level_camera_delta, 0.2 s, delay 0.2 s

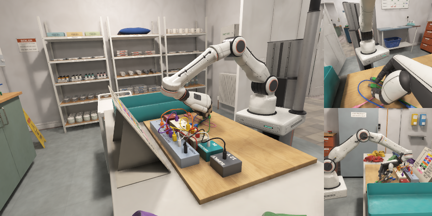R 208 324 960, 17 78 60, 97 -4 -23, 6, tips 21 47 176, 22 86 178, 9 62 106, -14 57 93, -30 55 85. Base. Camera 388, -2 29 96, 100 6 0

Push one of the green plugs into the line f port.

R511519508499502500499t500500500i500500500m500500500r500500500l500500499 B500500500
